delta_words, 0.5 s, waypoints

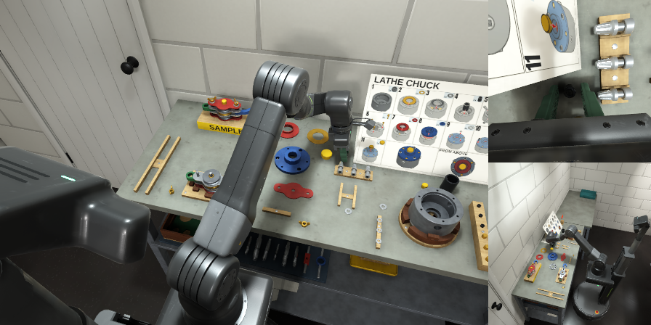R 293 904 824, 20 98 -6, -29 0 -96, 33. Base. Camera 921, -5 75 67, 100 7 0

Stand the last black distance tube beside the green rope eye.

R left 1 up 18 tipaway 0 close 24 B500500500
